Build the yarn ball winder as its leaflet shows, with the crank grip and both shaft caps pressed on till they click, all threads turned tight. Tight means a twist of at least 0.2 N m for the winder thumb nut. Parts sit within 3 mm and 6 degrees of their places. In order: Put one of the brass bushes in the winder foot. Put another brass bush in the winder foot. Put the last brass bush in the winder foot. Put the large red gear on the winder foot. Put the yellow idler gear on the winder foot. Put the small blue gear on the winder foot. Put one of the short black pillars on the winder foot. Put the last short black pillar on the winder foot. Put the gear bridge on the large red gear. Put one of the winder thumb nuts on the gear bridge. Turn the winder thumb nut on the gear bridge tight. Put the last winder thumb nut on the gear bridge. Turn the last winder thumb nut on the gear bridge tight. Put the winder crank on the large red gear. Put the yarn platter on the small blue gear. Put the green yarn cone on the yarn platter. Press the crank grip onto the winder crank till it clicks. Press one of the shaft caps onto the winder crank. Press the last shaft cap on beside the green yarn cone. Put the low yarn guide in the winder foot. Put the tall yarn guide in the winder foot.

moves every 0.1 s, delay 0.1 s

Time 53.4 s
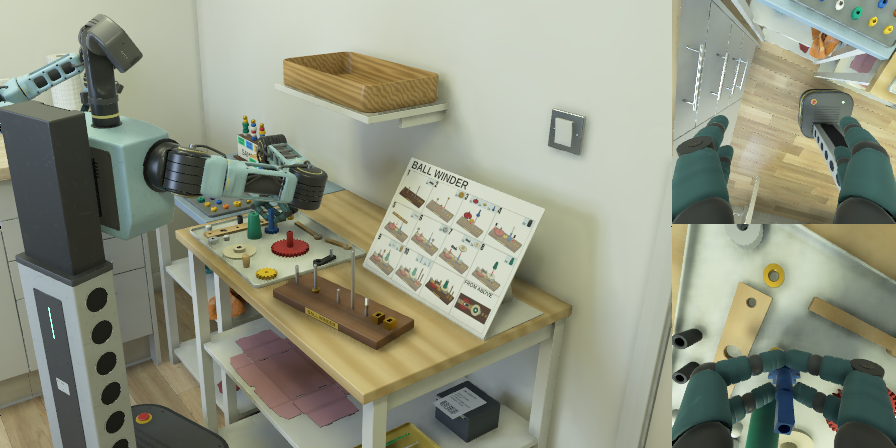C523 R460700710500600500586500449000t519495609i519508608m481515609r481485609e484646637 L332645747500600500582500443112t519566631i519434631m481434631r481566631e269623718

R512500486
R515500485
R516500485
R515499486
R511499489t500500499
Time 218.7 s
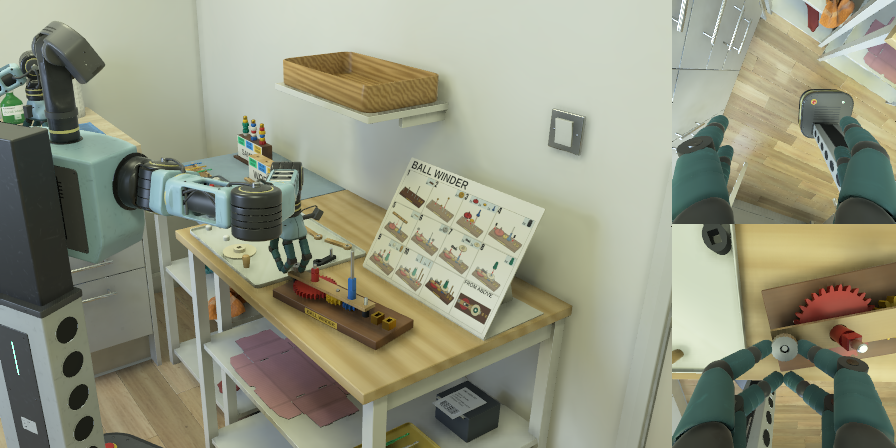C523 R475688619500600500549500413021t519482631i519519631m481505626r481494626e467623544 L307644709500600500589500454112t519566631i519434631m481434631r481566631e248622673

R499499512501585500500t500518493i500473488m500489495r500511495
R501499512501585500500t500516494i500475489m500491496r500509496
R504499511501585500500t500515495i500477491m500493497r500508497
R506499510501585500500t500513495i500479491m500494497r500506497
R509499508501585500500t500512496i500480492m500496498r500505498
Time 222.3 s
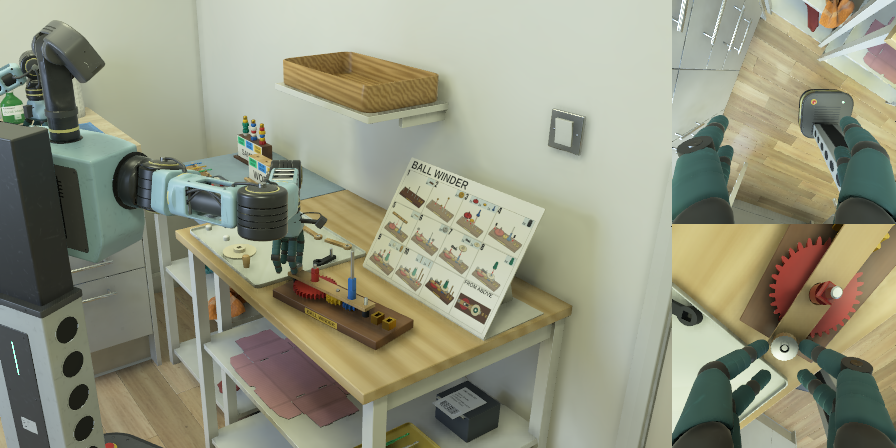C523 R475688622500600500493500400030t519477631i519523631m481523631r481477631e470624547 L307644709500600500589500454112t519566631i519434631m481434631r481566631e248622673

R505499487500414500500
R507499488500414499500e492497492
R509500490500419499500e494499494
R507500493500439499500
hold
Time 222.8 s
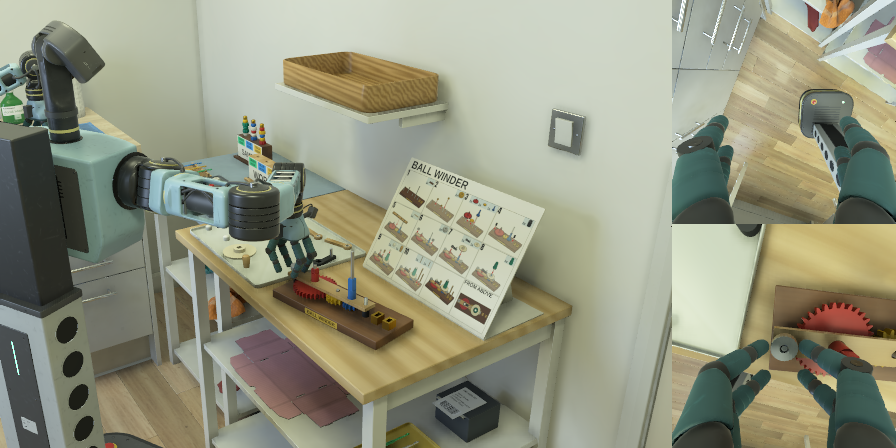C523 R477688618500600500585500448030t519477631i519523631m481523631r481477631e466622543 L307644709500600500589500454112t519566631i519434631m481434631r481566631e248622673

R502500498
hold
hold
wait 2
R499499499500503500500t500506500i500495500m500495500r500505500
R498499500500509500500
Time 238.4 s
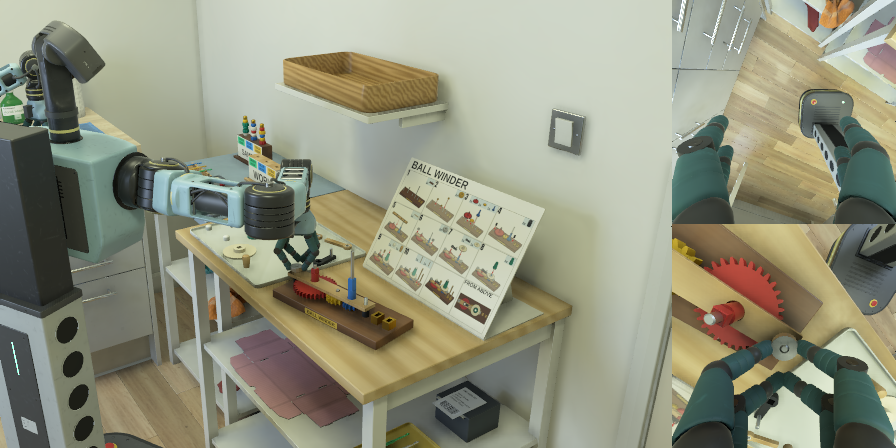C523 R480689626500600500402500520020t519483630i519519631m481504626r481495626e472625551 L307644709500600500589500454112t519566631i519434631m481434631r481566631e248622673

hold
hold
hold
hold
hold
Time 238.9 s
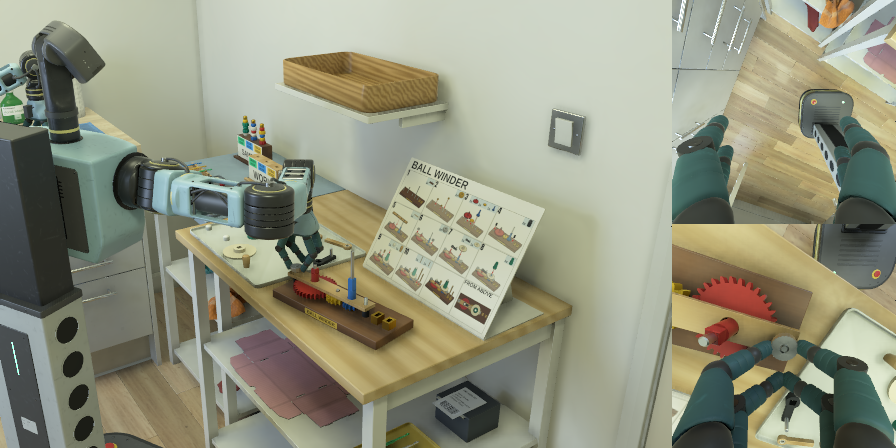C523 R482689625500600500410500544020t518483630i519519631m481504626r481495626e472625550 L307644709500600500589500454112t519566631i519434631m481434631r481566631e248622673

R501499500500509499500
R502499499500517499500
R502499499500517499500
R501499500500512500500
R500499500
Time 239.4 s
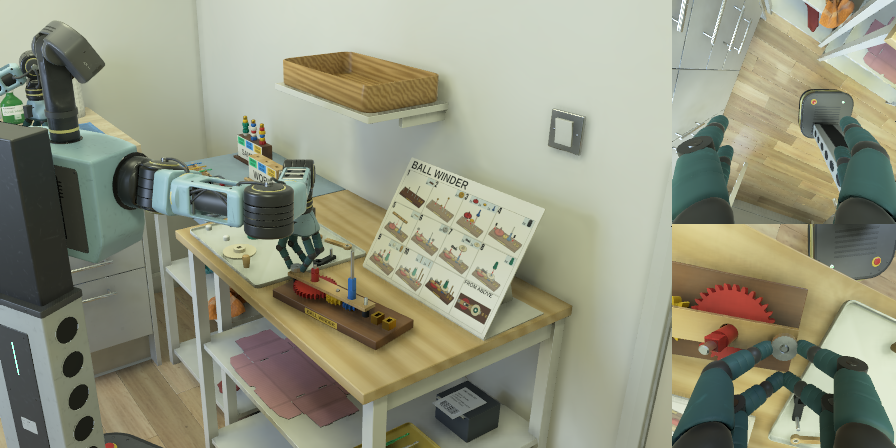C523 R482689625500600500417500556020t518483630i519519631m481504626r481495626e472625550 L307644709500600500589500454112t519566631i519434631m481434631r481566631e248622673

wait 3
Rt500518493i499471486m500481488r500519488
Rt500501500i500501500m500499500r500499500
Rt500498500i500502500m500502500r500498500
Rt500497500i500504500m500504500r500496500
Rt500494500i500506500m500512502r500490502
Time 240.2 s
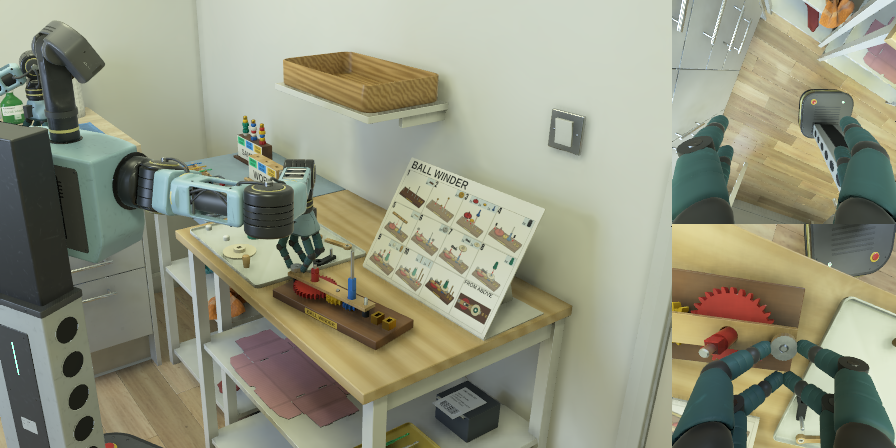C523 R482689625500600500419500558025t518479631i519521631m481506627r481492627e472625550 L307644709500600500589500454112t519566631i519434631m481434631r481566631e248622673

Rt501493500i500506500m500514503r500488503
Rt501496500i500502500m500514503r500488503
Rt501500500m500510502r500491502
hold
Rm500504501r500496501
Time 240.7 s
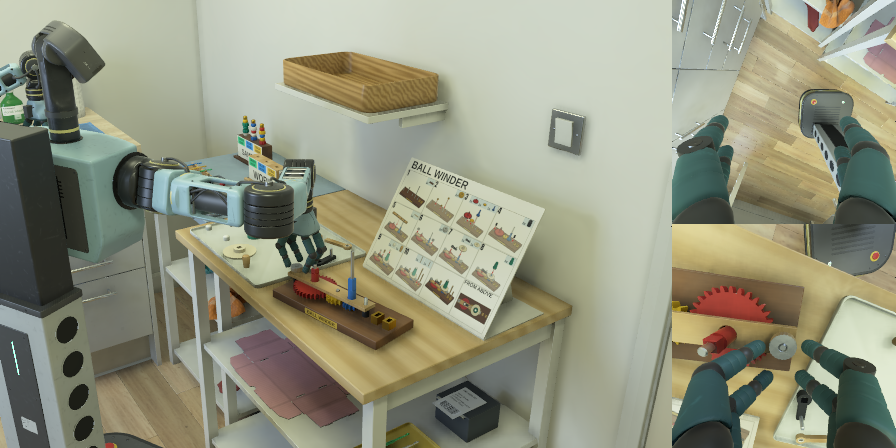C523 R482689625500600500419500558035t519474631i519525631m481522630r481478630e472625550 L307644709500600500589500454112t519566631i519434631m481434631r481566631e248622673

R500495499
R500487499
R499481501
R498478503500501500500
R496479508500502500500
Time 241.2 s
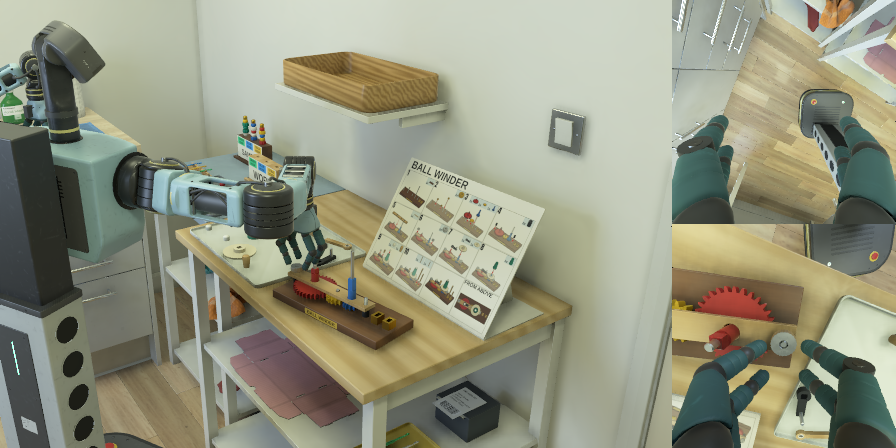C523 R482686625500600500419500558034t519475631i519525631m481525631r481475631e472624550 L307644709500600500589500454112t519566631i519434631m481434631r481566631e248622673

R495480513500503500500
R493482523500504500500
R491485536500507500500
R488493546500509500500
R487503552500510500500
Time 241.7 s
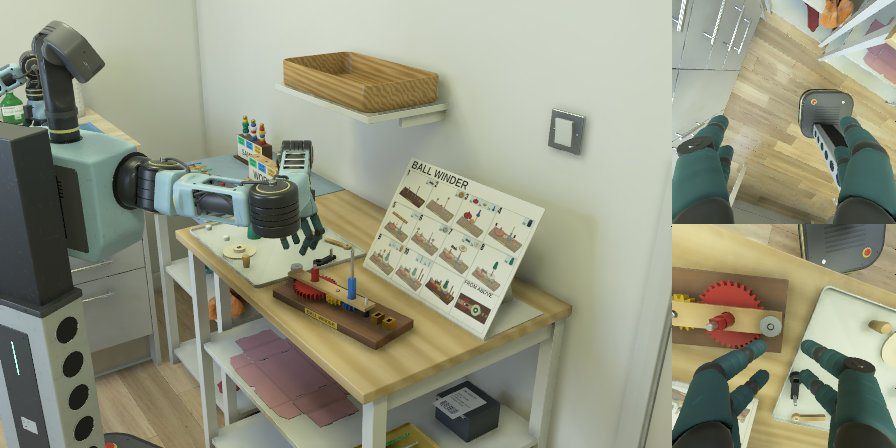C523 R480679632500600500421500562034t519475631i519525631m481525631r481475631e475626556 L307644709500600500589500454112t519566631i519434631m481434631r481566631e248622673

R487514549501509500500
R489521540501508500500
R491524528
R494522516
R497517508
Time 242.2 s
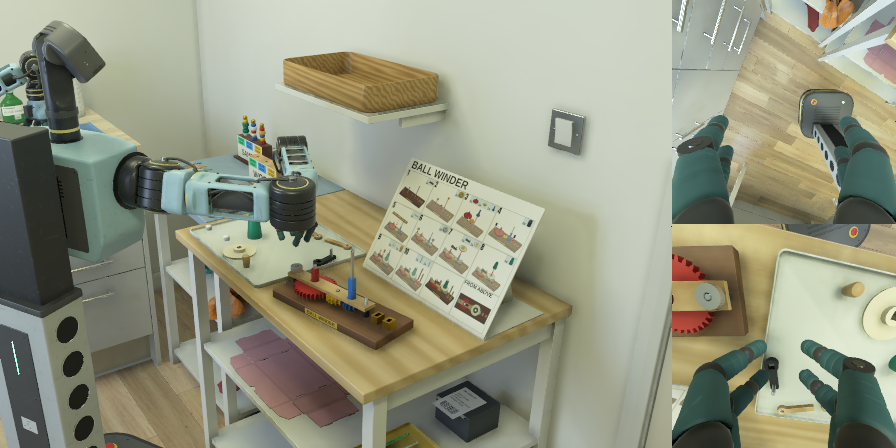C523 R476684650500600499429500571034t519475631i519525631m481525631r481475631e482631574 L307644709500600500589500454112t519566631i519434631m481434631r481566631e248622673

hold
hold
hold
hold
hold
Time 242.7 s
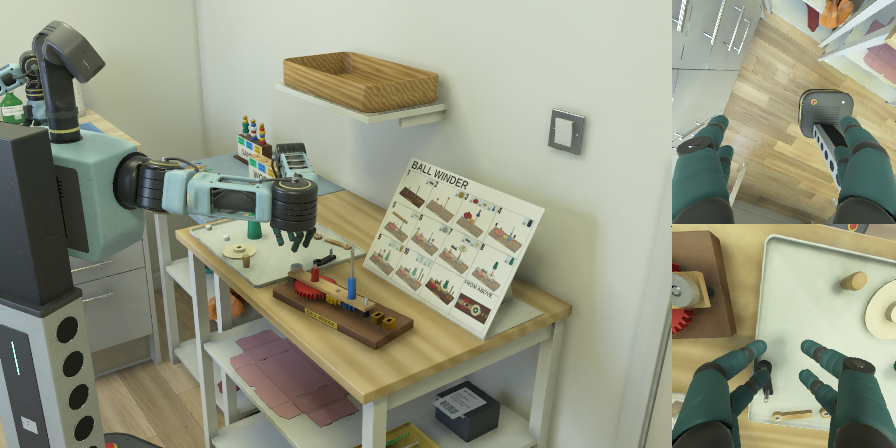C523 R476687651500600500430500571034t519475631i519525631m481525631r481475631e482631575 L307644709500600500589500454112t519566631i519434631m481434631r481566631e248622673

R499500499500501500500 B504501500
B514502500
B528503501
B540505501
B549506501
B553507501
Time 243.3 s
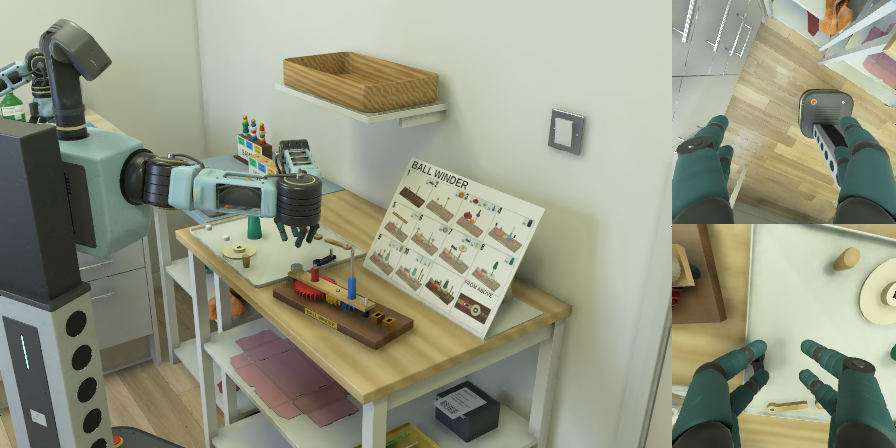C523 R478687660500600500430500571034t519475631i519525631m481525631r481475631e485632585 L310644717500600500589500454112t519566631i519434631m481434631r481566631e252622682

B551506501
B542505501
B530503501
B516502500
hold
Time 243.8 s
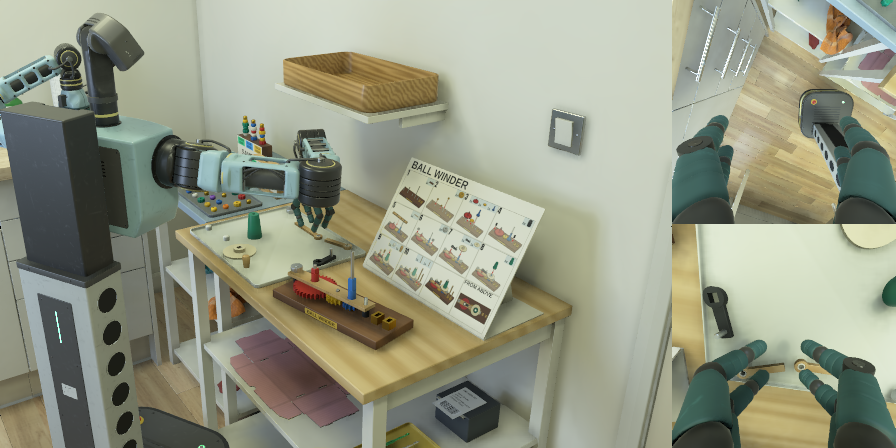C523 R487688683500600499430500571034t519475631i519525631m481525631r481475631e493631606 L318645741500600499589500454112t519566631i519434631m481434631r481566631e259622703

hold
hold
hold
hold
hold
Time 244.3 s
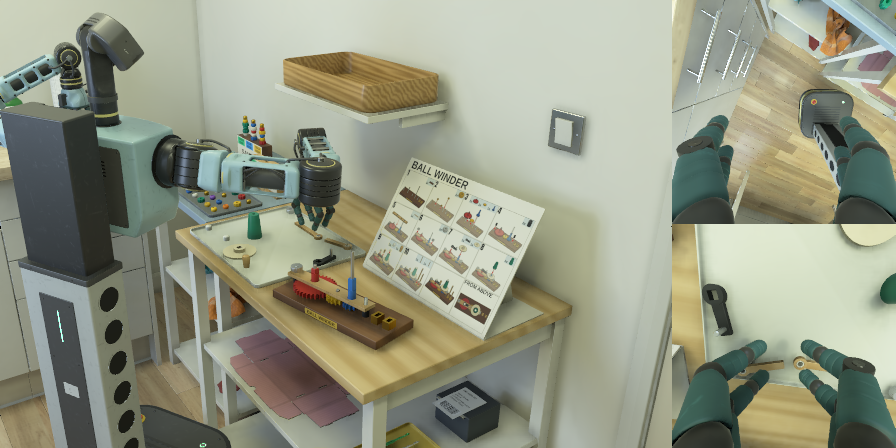C523 R487687684500600500430500571034t519475631i519525631m481525631r481475631e494632608 L318644741500600500589500454112t519566631i519434631m481434631r481566631e260622704

hold
hold
R500499499
hold
hold
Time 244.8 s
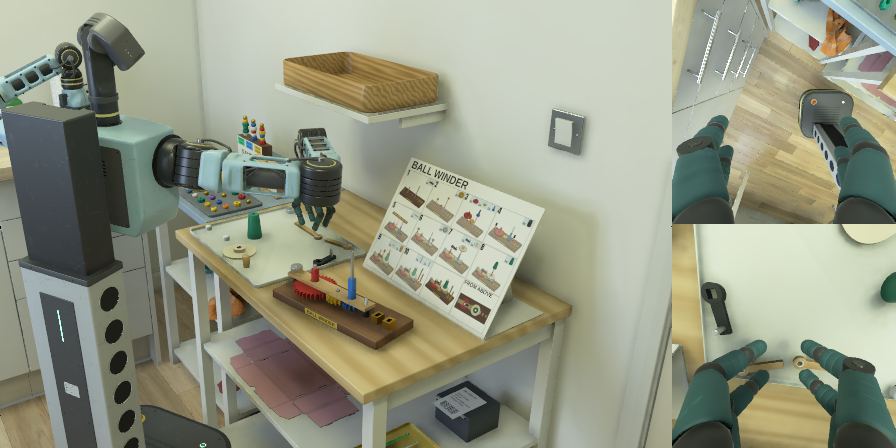C523 R487687684500600500430500571034t519475631i519525631m481525631r481475631e494631608 L318644741500600500589500454112t519566631i519434631m481434631r481566631e260622704

hold
hold
R495498508
R489496519
R479495537
R471495552
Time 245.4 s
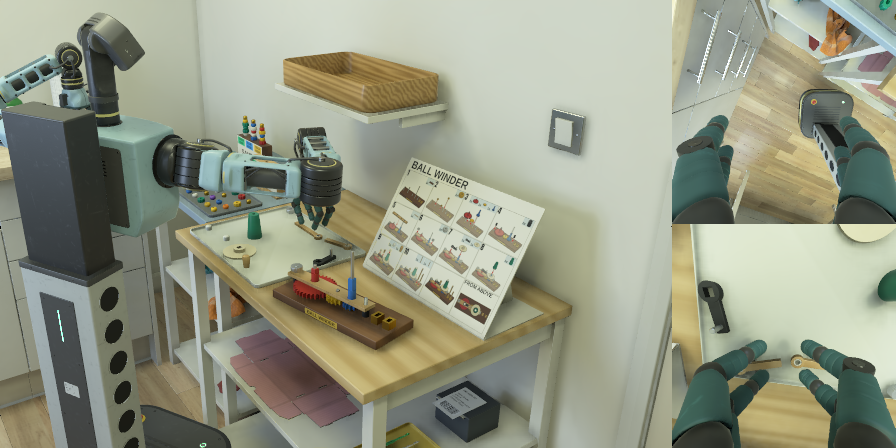C523 R486687685500600500430500571034t519475631i519525631m481525631r481475631e494632610 L318644741500600500589500454112t519566631i519434631m481434631r481566631e260622704

R464495564
R460496570
R459498574
R461502575
R469507573
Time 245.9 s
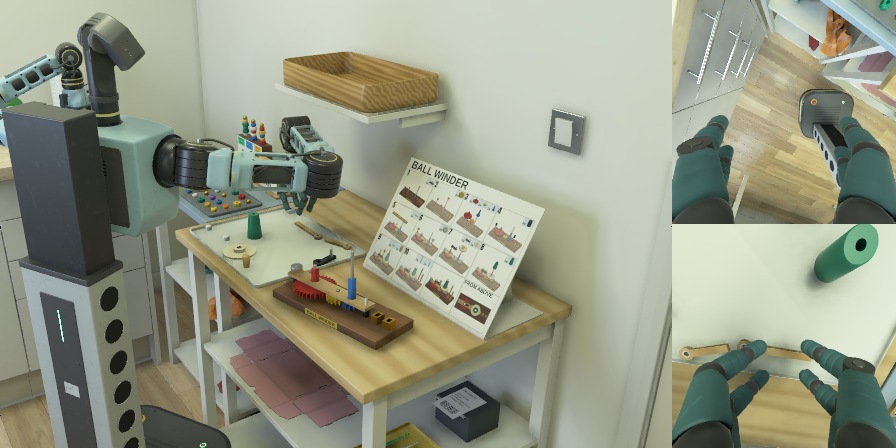C523 R473686711500600499430501571034t519475631i519525631m481525631r481475631e491637641 L318644741500600500589500454112t519566631i519434631m481434631r481566631e260622704

R477513568
R485519557
R491523544
R495523528
R498521515
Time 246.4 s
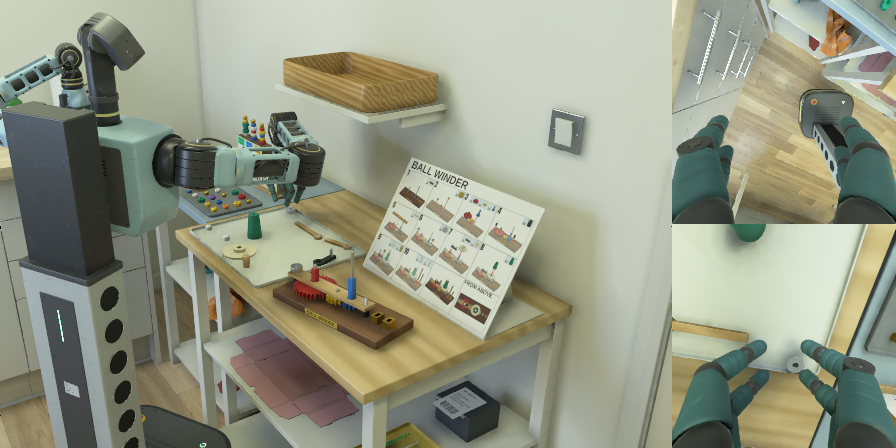C523 R465691733500600499430501571034t519475631i519525631m481525631r481475631e482639659 L318645741500600500589500454112t519566631i519434631m481434631r481566631e260622704

R500515506
hold
hold
hold
hold
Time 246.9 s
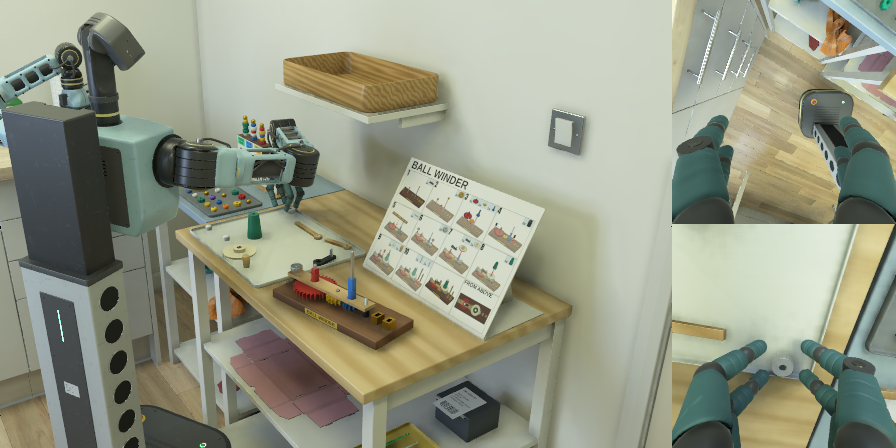C523 R465696737500600500430500571034t519475631i519525631m481525631r481475631e479641662 L318645741500600500589500454112t519566631i519434631m481434631r481566631e260622704

hold
hold
hold
R501499498
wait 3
R500506498
R500511497
R500514496
R500513497
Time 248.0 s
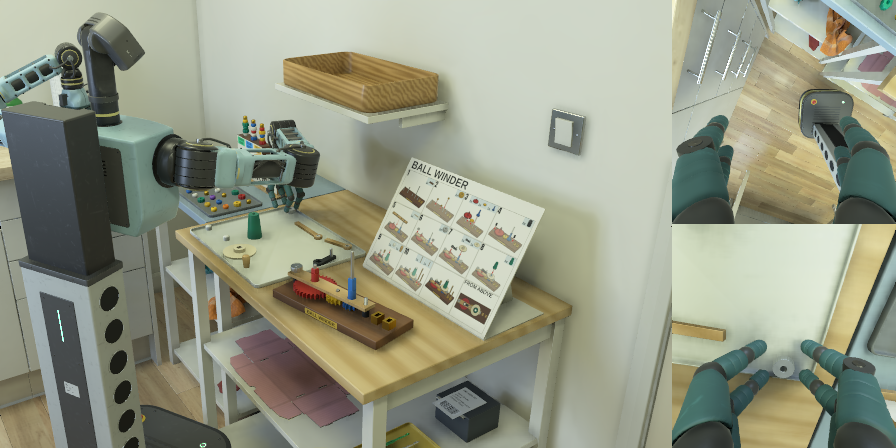C523 R465698737500600500430500571034t519475631i519525631m481525631r481475631e479641662 L318645741500600500589500454112t519566631i519434631m481434631r481566631e260622704

R500509498
hold
hold
hold
hold
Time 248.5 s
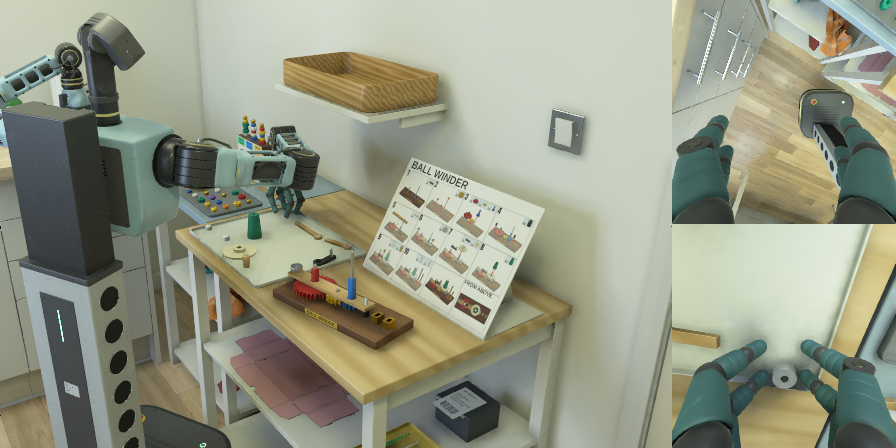C523 R465701737500600500430500571034t519475631i519525631m481525631r481475631e479643662 L318645741500600500589500454112t519566631i519434631m481434631r481566631e260622704

Rt500504500i500495500m500495500r500505500
hold
Rt500504500i500495500m500495500r500505500
Rt500504500i500495500m500495500r500505500
Rt500504500i500495500m500500501r500501500
Rt500504500i500495500m500501500r500500499
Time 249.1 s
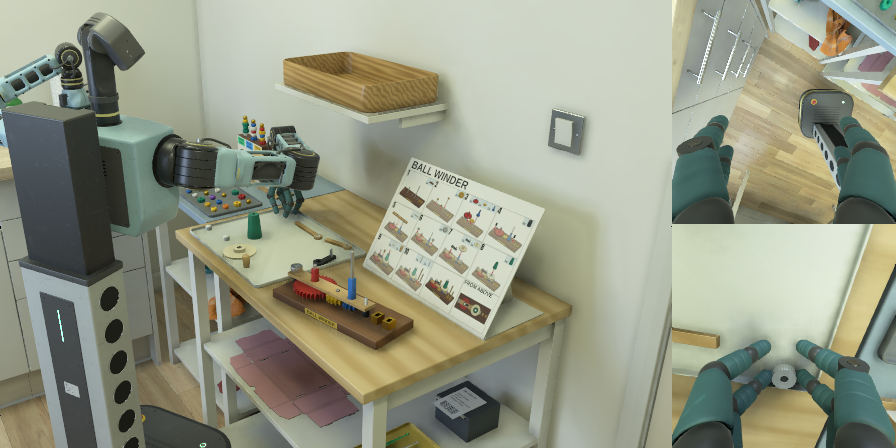C523 R465701737500600500430500571024t519480631i519520631m481520631r481480631e479643662 L318645741500600500589500454112t519566631i519434631m481434631r481566631e260622704

Rt500504500i500495500r500500499
Rt500504500i500495500m500500499
Rt500504500i500495500
Rt500504500i500495500r500499500
Rt500504500i500495500
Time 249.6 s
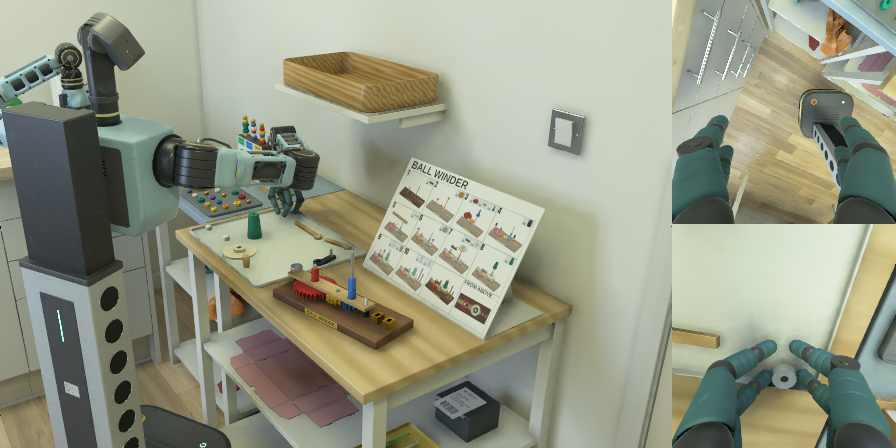C523 R465701737500600500430500571010t519486631i519512631m481521631r481479631e479643662 L318645741500600500589500454112t519566631i519434631m481434631r481566631e260622704

Rt500504500i500495500
Rt500504500i500495500
Rt500504500i500496500
Rt500504500
Ri500499499
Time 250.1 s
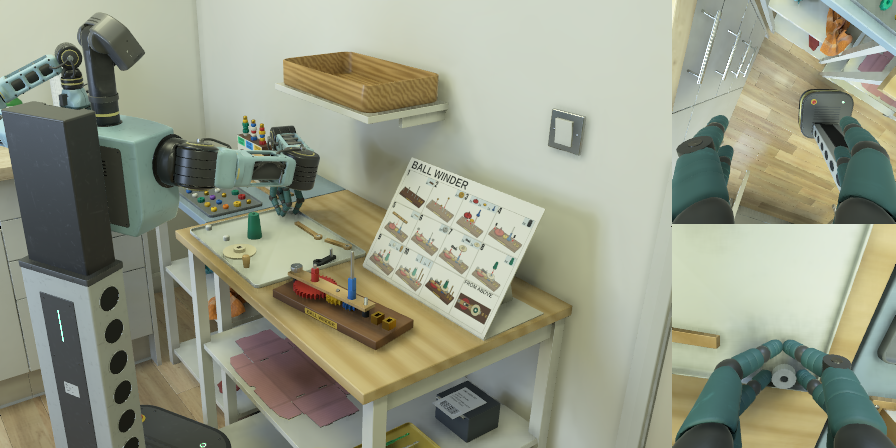C523 R465701737500600500430500571000t519492631i519506631m481521631r481478631e479643662 L318645741500600500589500454112t519566631i519434631m481434631r481566631e260622704

Rt499503499i500493497m500494499r500506499
Rt499503500i500498499m500496500r500504500
Ri500498500m500501500r500501500
Rt500503499i500495498m500496499r500504499
Rt500503498i500494497
Rt500504498i500492497m500494499r500505499
Rr500505499
hold
hold
hold
Ri500494497
Rt500504498
hold
Rt500503498
Ri500495497
hold
hold
Rt500503499i500495498
hold
hold
Ri500495498
Rt500502499
hold
hold
Ri500496498
hold
hold
hold
hold
hold
hold
hold
hold
Rt500502499
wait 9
Ri500497498
hold
hold
Rt500501499
R500499498
R500495498
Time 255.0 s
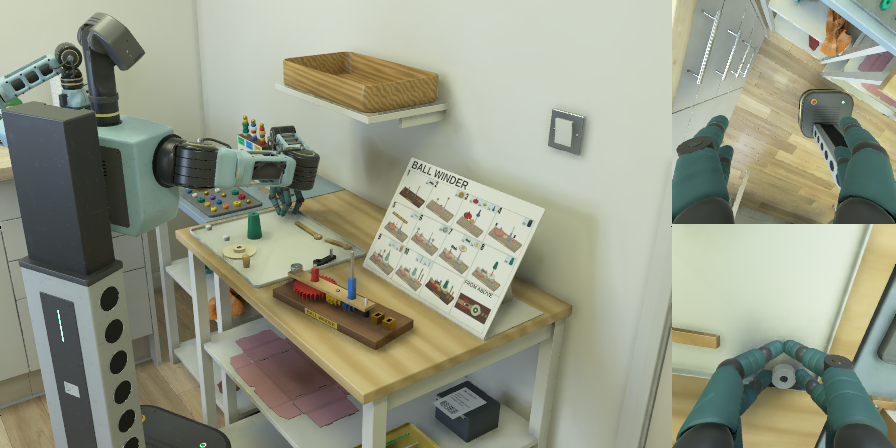C523 R465701737500600500430500571000t518493630i519506630m481519631r481480631e479643662 L318645741500600500589500454112t519566631i519434631m481434631r481566631e260622704

R500489498501499500500
R498483499501492500500
R495479498500482500500
R490473496500467500500
R485469494500455500500i500496499
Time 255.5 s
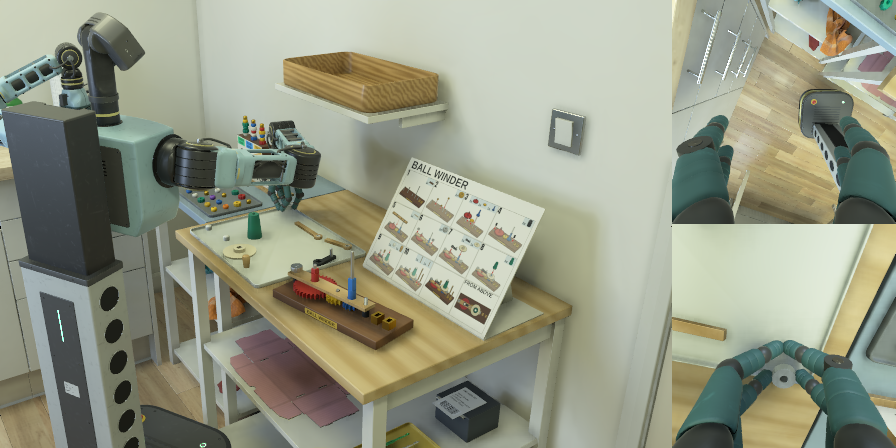C523 R464696736500600500423500564000t518493630i519506630m481520631r481480631e480641661 L318645741500600500589500454112t519566631i519434631m481434631r481566631e260622704

R484464489500446500500
R486464484500442499500
R493468478499440499500t500502499e511482488
R501476473499440500500
R510487471499442500500
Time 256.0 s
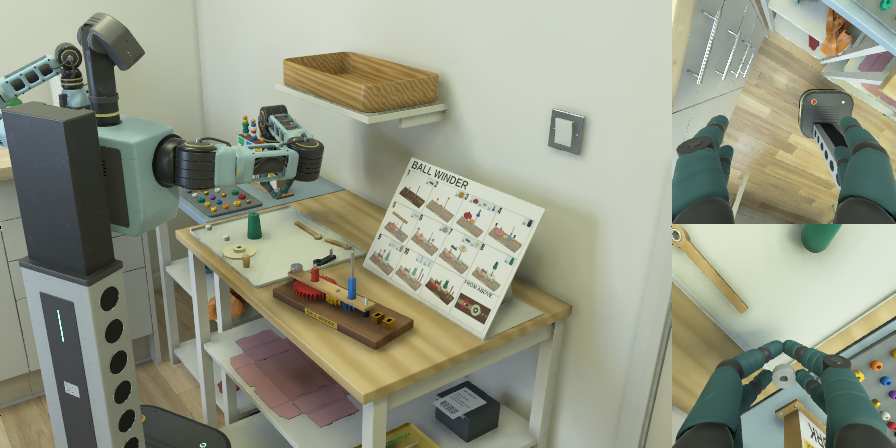C523 R459683731500600501400500492000t518493630i519506631m481520631r481480631e483635658 L318645741500600500589500454112t519566631i519434631m481434631r481566631e260622704

R514498472499445500500
R514507477499452500500
R511513483499459500500
R506514489499470500500
R503513493500479500500
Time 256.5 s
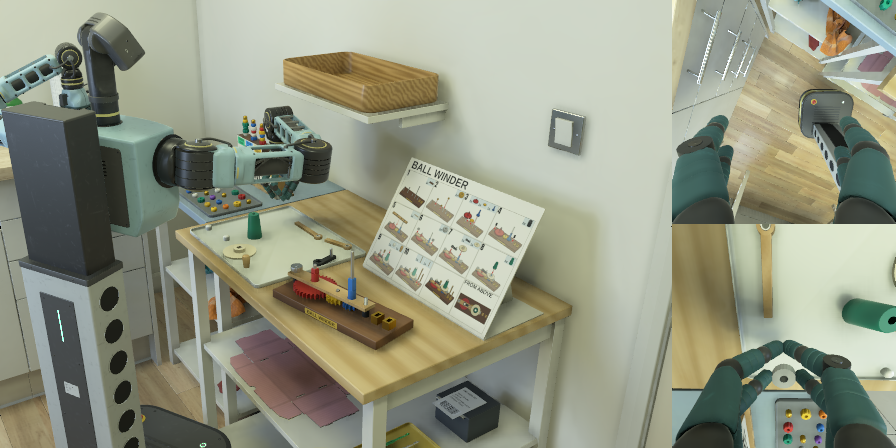C523 R463684723500600500421500438000t518493630i519506631m481520631r481480631e487634651 L318644741500600500589500454112t519566631i519434631m481434631r481566631e260622704

R501509496500488500500
hold
hold
hold
hold
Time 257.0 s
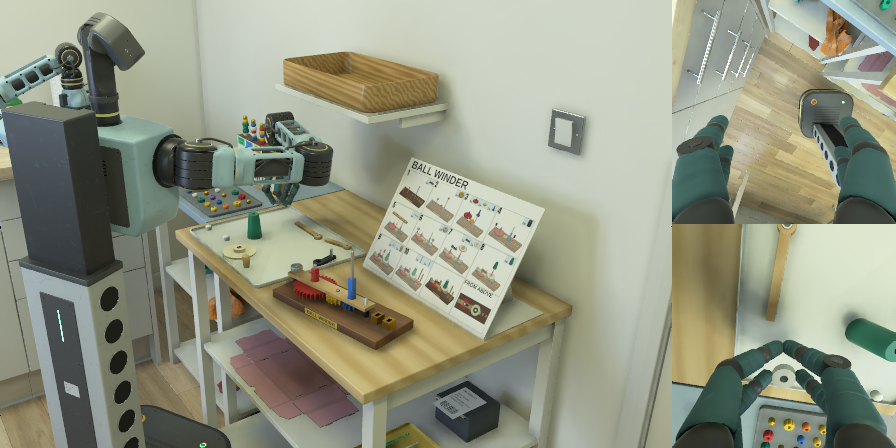C523 R464687722500600500431500428000t518493630i519506631m481520631r481480631e488635650 L318645741500600500589500454112t519566631i519434631m481434631r481566631e260622704

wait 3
B497496500
B493489500
B487481500
B482474500
B477467499
B473460499
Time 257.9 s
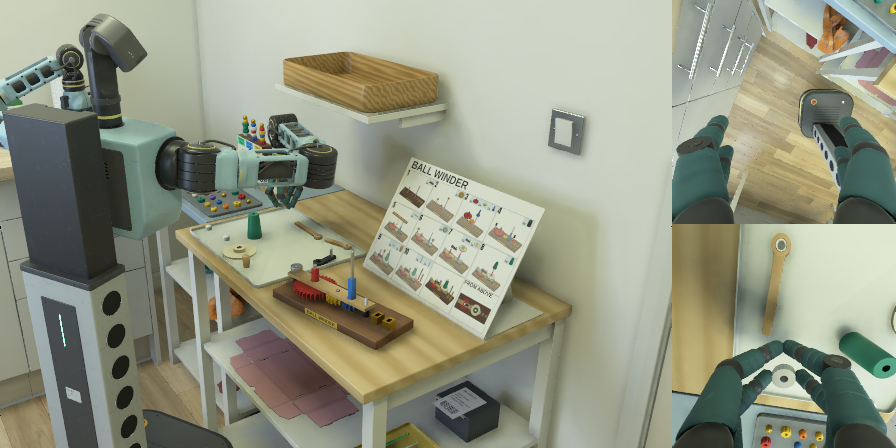C523 R469687713500600500431500428000t518493630i519506631m481520631r481480631e494635638 L323645732500600500589500454112t519566631i519434631m481434631r481566631e266622693

B469454499
B466450499
B463446499
B460443499
B459440500
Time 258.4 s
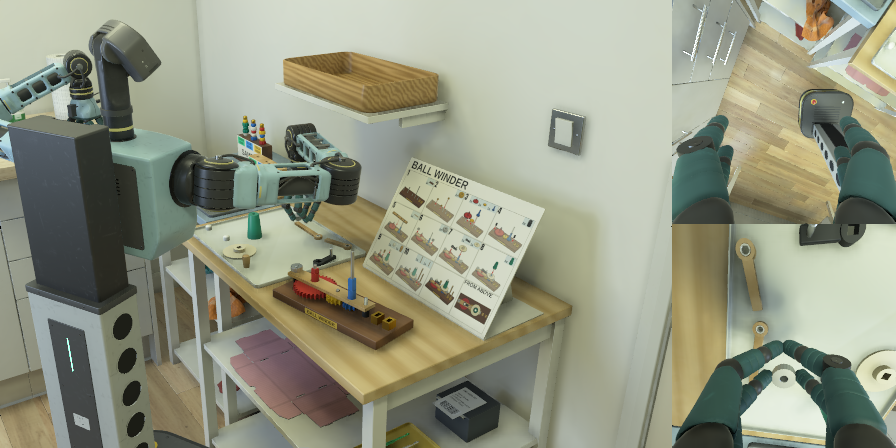C523 R482687689500600500431500428000t518493630i519506631m481520631r481480631e505635617 L336645709500600500589500454112t519566631i519434631m481434631r481566631e277622672

B458439499
B458438499
B458439499
B460440499
B461443499
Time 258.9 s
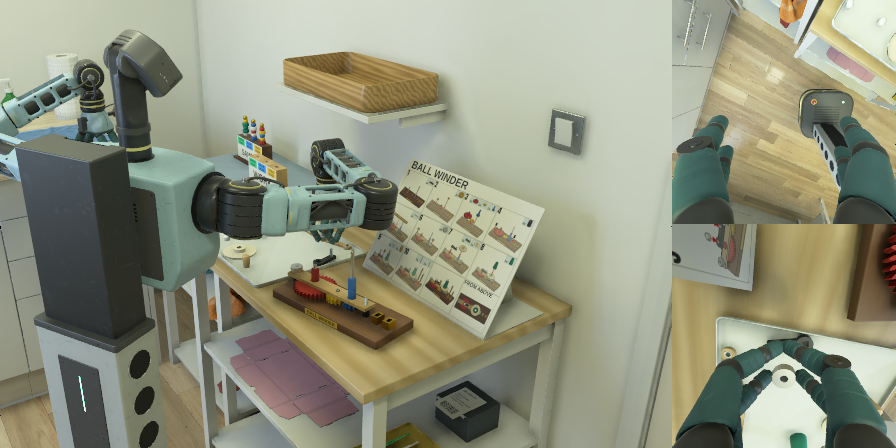C523 R500687656500600500430500428000t518493630i519506631m481520631r481480631e523635583 L354644676500600500589500454112t519566631i519434631m481434631r481566631e295622639

B464447499
B467452500
B470456500
B474462499
B478469499
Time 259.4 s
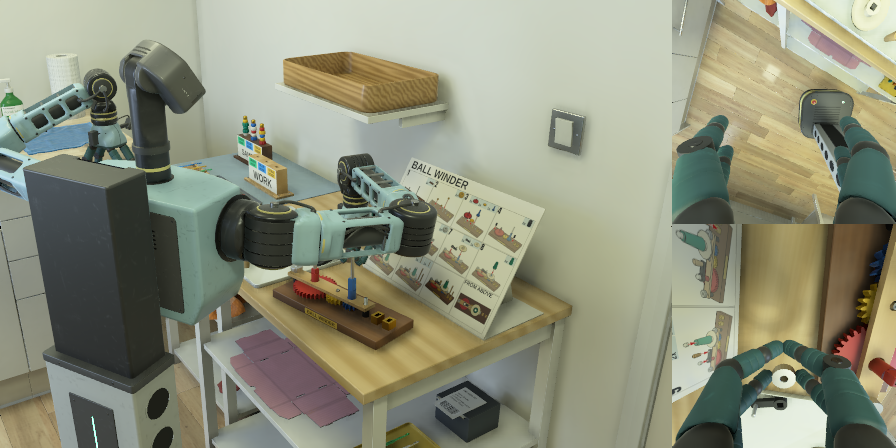C523 R515687627499600500430500428000t518493630i519506631m481520631r481480631e538635555 L370644647500600500589500453112t519566631i519434631m481434631r481566631e311622611

B484476499
B489483500
B494491500
hold
hold
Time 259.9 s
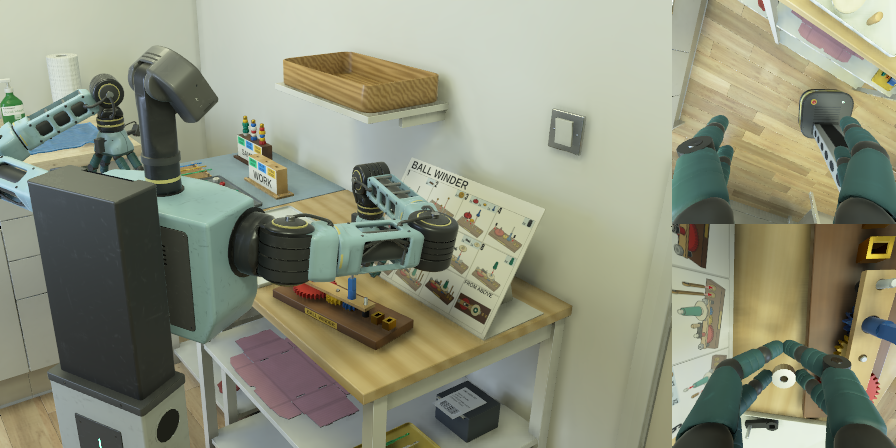C523 R522687614499600500430500429000t518493630i519506631m481520631r481480631e545635542 L377644635500600500588500453112t519566631i519434631m481434631r481566631e317622599

Ri500497498
hold
hold
hold
hold
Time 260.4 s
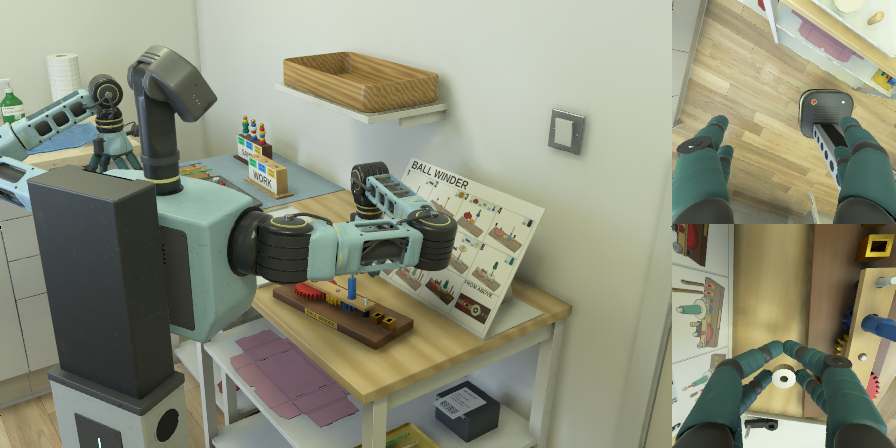C523 R521687615500600500430500429000t518493630i519506630m481520631r481480631e545635542 L376645635500600500588500453112t519566631i519434631m481434631r481566631e317622599

hold
hold
hold
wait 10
R505491494
R511482488
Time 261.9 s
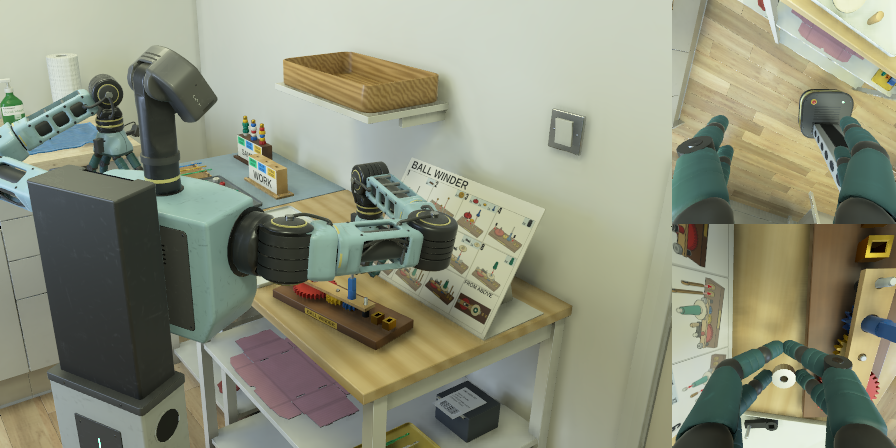C523 R521687615500600500430500429000t518493630i519506630m481520631r481480631e545635542 L376645635500600500588500453112t519566631i519434631m481434631r481566631e317622599

R522468477500498500500
R530460465500496500500
R531461449500493500500
R524468436500491500500
R504481433500490500500
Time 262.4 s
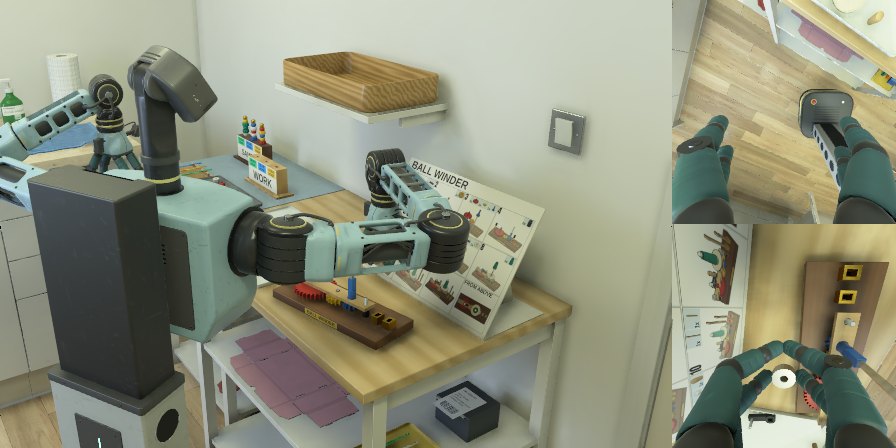C523 R530676604500600500433500426000t518493630i519506630m481520631r481480631e549631533 L376645635500600500588500453112t519566631i519434631m481434631r481566631e317622599

R483492437499490500500
R470504450499491500500
R467513463499492500500
R474518477
R483518486499496500500
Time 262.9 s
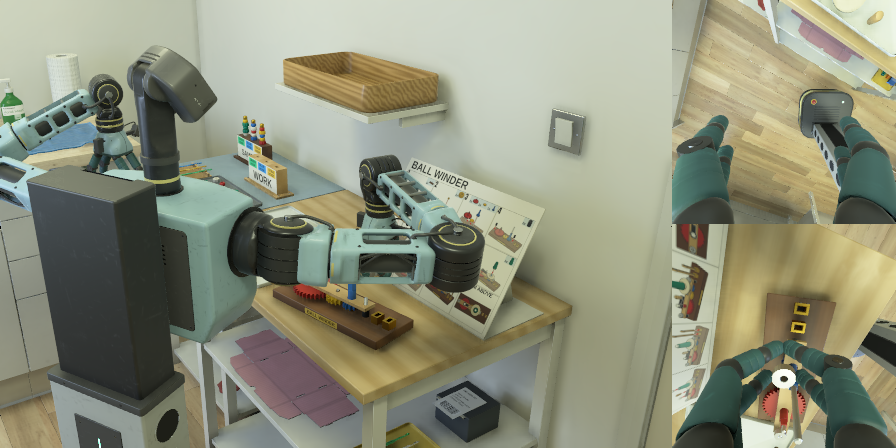C523 R524674584500600501442501418000t518493630i519506630m481520631r481480631e552630514 L376644635500600500588500453112t519566631i519434631m481434631r481566631e317622599

R492513493
R496507496
hold
hold
hold
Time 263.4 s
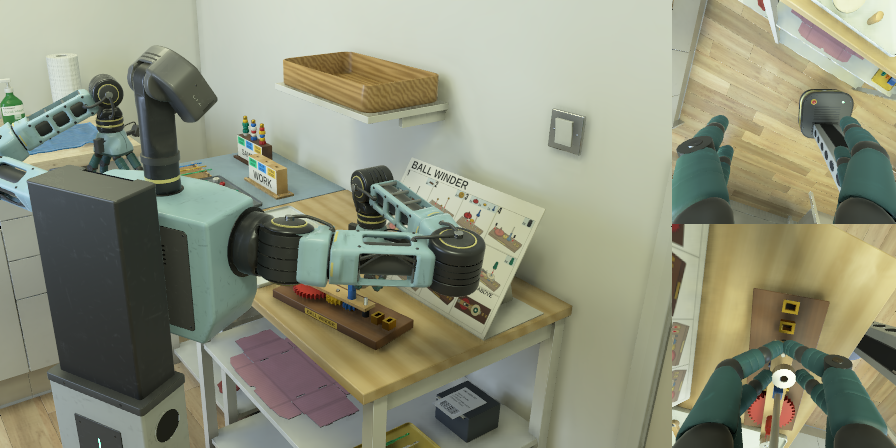C523 R521678582500600500444500417000t518493630i519506630m481520631r481480631e552631512 L376644635500600500588500453112t519566631i519434631m481434631r481566631e317622599

hold
hold
hold
R500500500
hold
hold
hold
hold
R499499499
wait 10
R502506498
R505512496
R505516496
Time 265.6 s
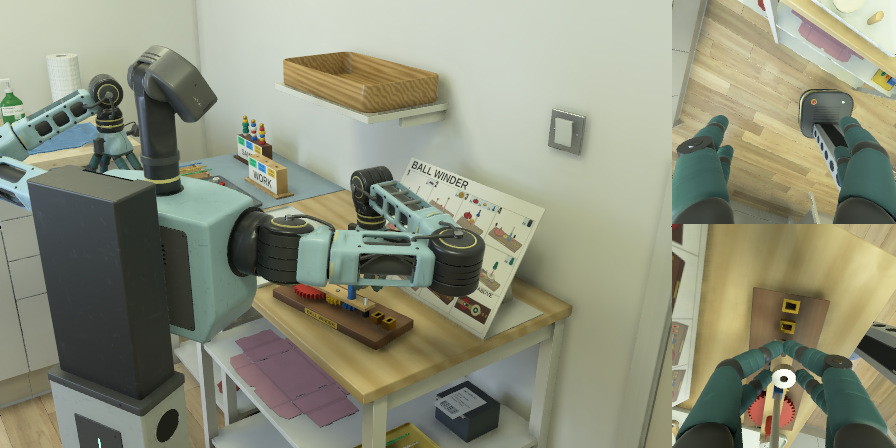C523 R521679582500600500444500417000t518493630i519506630m481520631r481480631e552631513 L376645635500600500588500453112t519566631i519434631m481434631r481566631e317622599

R504516496
R502514497
R501512498
R500511499
R500510499
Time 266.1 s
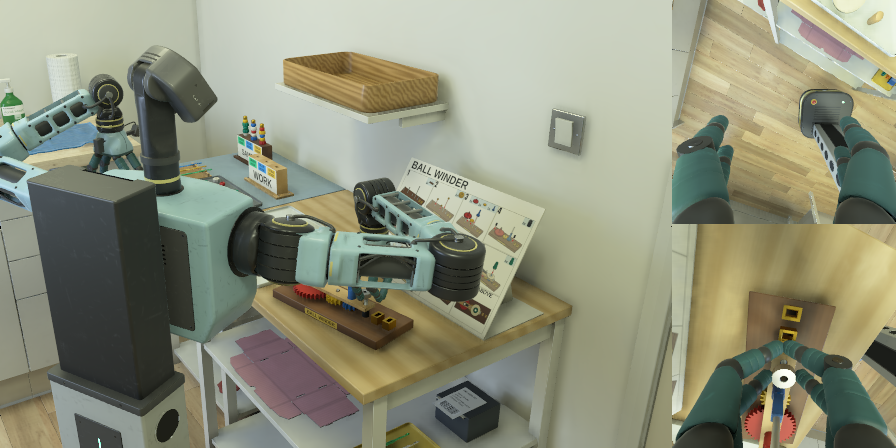C523 R522685581500600500444500417000t518493630i519506630m481520631r481480631e551633511 L376644635500600500588500453112t519566631i519434631m481434631r481566631e317622599

R500508499
hold
hold
Ri500496499
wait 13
R499500499500506500500
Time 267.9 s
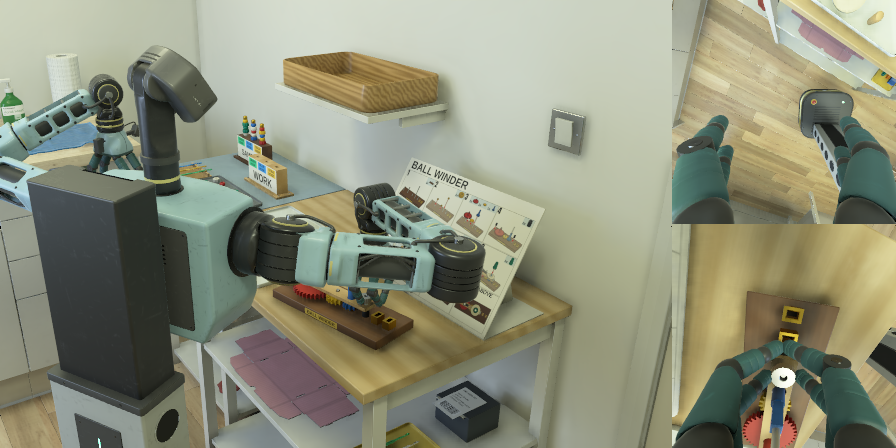C523 R523687581500600500444500417000t518493630i519506630m481519631r481479631e551634510 L376645635500600500588500453112t519566631i519434631m481434631r481566631e317622599

R498500498500514500500
R497500496500528501500
R495500495500542501500i500497498
R493500494501552500500e500497498
R492500495500557500500
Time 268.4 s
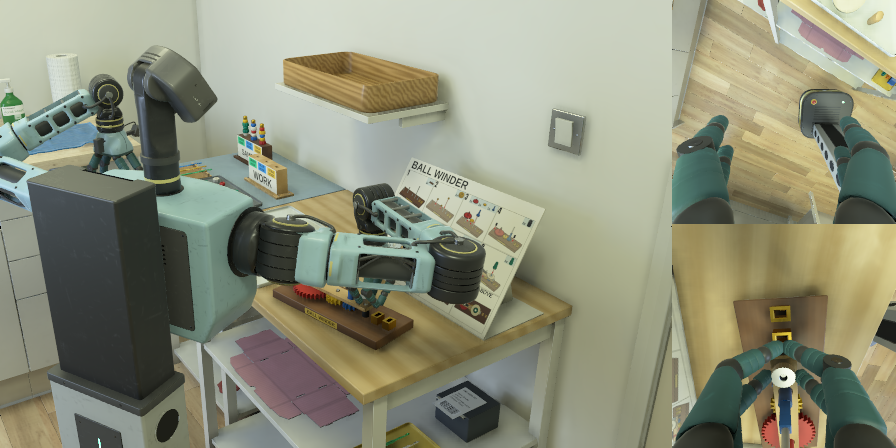C523 R522687580500600500423500436000t518493630i519506630m481519631r481479631e551634510 L376644635500600500588500453112t519566631i519434631m481434631r481566631e317622599

R491500496500559500500
R491501497500557501500
R493500498500543500500
R496500499500526500500
hold
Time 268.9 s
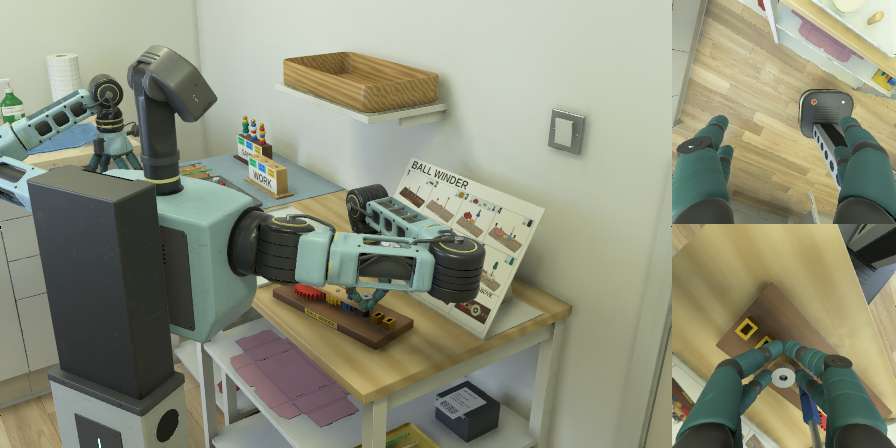C523 R519687579500600500400500500000t518493630i519506630m481519631r481479631e551633510 L376645635500600500588500453112t519566631i519434631m481434631r481566631e317622599

hold
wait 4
Ri500497499
Rt500496500i500504500m500498499r500503499
Rt500486501i500515501m500503499r500499499
Rt500481501i500520501m500505500r500496500
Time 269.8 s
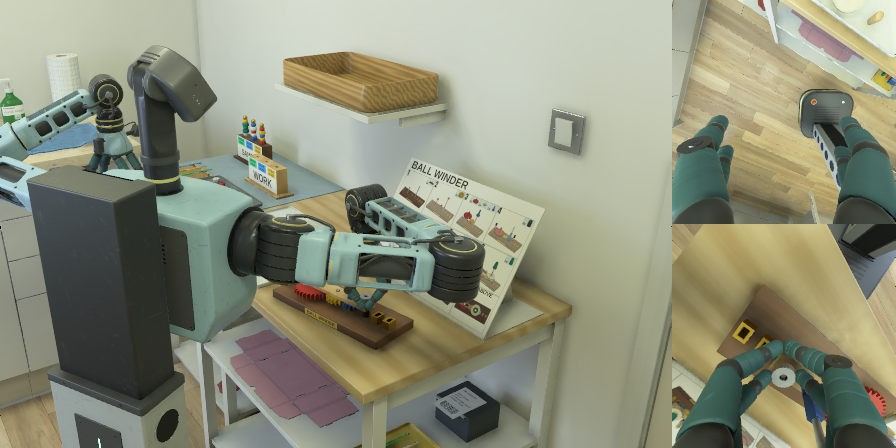C523 R518687579500600500400500507000t518492630i519506630m481519631r481479631e551634511 L376644635500600500588500453112t519566631i519434631m481434631r481566631e317622599

Ri500517501m500505500r500496500
Rt500493500
Ri500504500
Ri500501500
R500498499t500501500i500499500
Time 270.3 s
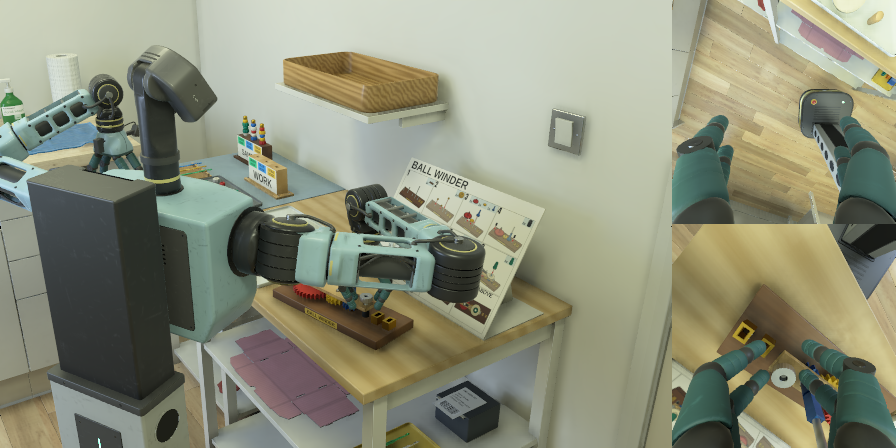C523 R518687579500600500400500507036t518474631i519526631m481525631r481475631e551634511 L376644635500600500588500453112t519566631i519434631m481434631r481566631e317622599

R500490499
R500483498501498500500
R499480498500490500500
R499482496500480500500t500501500i500499500
R499483494500466500500
